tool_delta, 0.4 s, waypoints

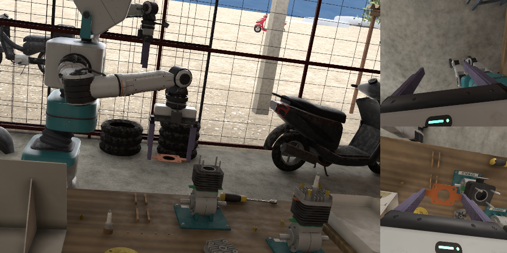R -10 423 1270, 0 100 0, 99 0 17, 115. L -192 221 2010, 0 100 0, 16 0 -99, 128. Base. Camera 638, 3 24 97, 99 -14 0

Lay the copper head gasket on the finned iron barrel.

R504565449500500500494 L500500500 B500500500
